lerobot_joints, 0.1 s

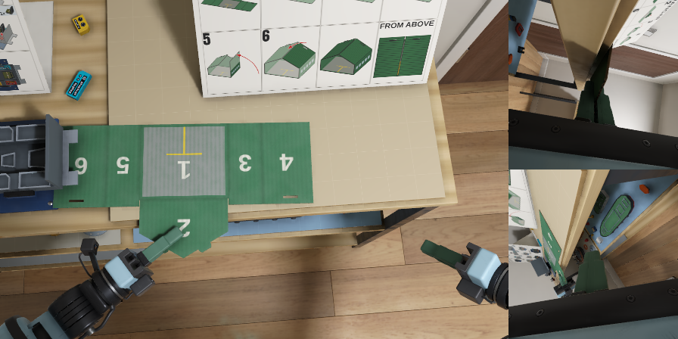R joints 13 37 46 108 -92 87 -147, 398 -497 32, 61 51 -60, -43 -42 -80, 0. L joints 74 27 -77 93 -139 -8 -83, 528 -76 10, 42 -91 0, 0 0 100, 2. Torso joints 361. Base. Camera 380 -163 991, 23 -8 -97, -24 -97 2
{"right_j1.pos": 13.2, "right_j2.pos": 36.7, "right_j3.pos": 46.3, "right_j4.pos": 108.0, "right_j5.pos": -91.6, "right_j6.pos": 86.8, "right_j7.pos": -146.7, "right_grip.pos": 0, "left_j1.pos": 74.0, "left_j2.pos": 26.7, "left_j3.pos": -77.4, "left_j4.pos": 93.0, "left_j5.pos": -138.9, "left_j6.pos": -7.6, "left_j7.pos": -82.5, "left_grip.pos": 2, "t1.pos": 360.5, "forward.pos": 0.0, "left.pos": 0.0, "turn_left.pos": 0.0}

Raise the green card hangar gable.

{"right_j1.pos": 13.3, "right_j2.pos": 36.7, "right_j3.pos": 46.3, "right_j4.pos": 107.9, "right_j5.pos": -91.5, "right_j6.pos": 86.8, "right_j7.pos": -146.8, "right_grip.pos": 0, "left_j1.pos": 73.7, "left_j2.pos": 26.0, "left_j3.pos": -75.3, "left_j4.pos": 95.9, "left_j5.pos": -136.4, "left_j6.pos": -0.2, "left_j7.pos": -81.1, "left_grip.pos": 0, "t1.pos": 360.5, "forward.pos": 0.0, "left.pos": 0.0, "turn_left.pos": 0.0}
